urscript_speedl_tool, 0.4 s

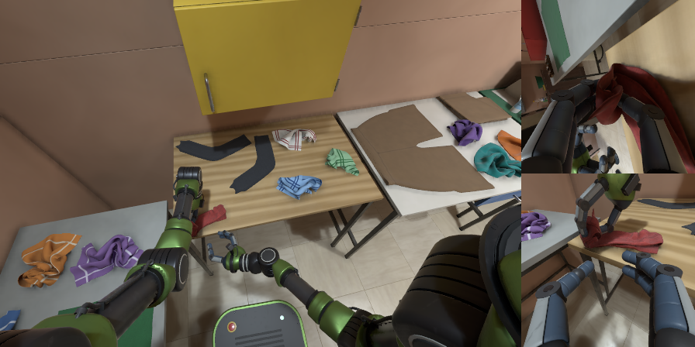R -172 863 290, -70 29 65, 68 0 73, 39, tips 0 -29 146, 12 28 147, -12 28 147. L -291 863 340, -23 65 -73, 19 76 62, 0, tips 0 6 143, 12 -9 146, -12 -9 146. Base. Head -9 54. Camera 1678, 0 81 58, 100 0 0

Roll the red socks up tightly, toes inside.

speedl(in_tool([0.000, 0.000, 0.000, 0.00, 0.00, 0.00]), a=5) # right
rq_move(175) # right
set_thumb([0.000, 0.000, 0.000]) # right
set_index([0.000, 0.000, 0.000]) # right
set_middle([0.000, 0.000, 0.000]) # right
speedl(in_tool([0.000, 0.004, -0.005, 0.17, 0.01, -0.02]), a=5) # left
rq_move(255) # left
set_thumb([0.000, 0.000, 0.000]) # left
set_index([0.000, 0.000, 0.000]) # left
set_middle([0.000, 0.000, 0.000]) # left
set_base([0.000, 0.000, 0.000])
set_head([0.00, 0.00])
